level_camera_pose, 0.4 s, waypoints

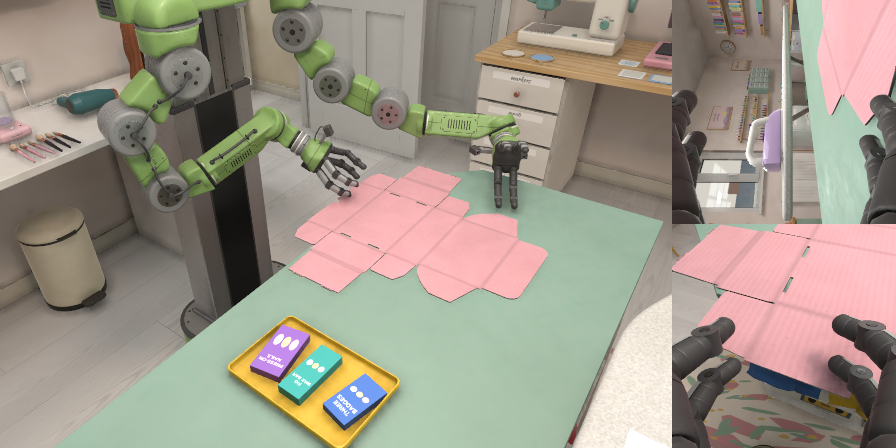R 26 684 1197, 82 53 -22, -26 0 -97, 73, tips 18 -45 147, 18 45 146, -18 45 147, -18 -45 147. L 388 625 1083, -17 2 -99, 0 100 2, 126, tips 18 74 147, 18 -74 147, -18 -74 146, -18 74 146. Base. Camera 1517, -2 57 82, 100 3 0
R506671549582553478474500403073t500500500i500500500m500500500r500500500 L597656521483502401500600502126t500500500i500500500m500500500r500500500 B500500500

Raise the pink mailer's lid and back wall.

R507674549582553478474500403073 L597656521483502401500600502125i500501499 B500501500
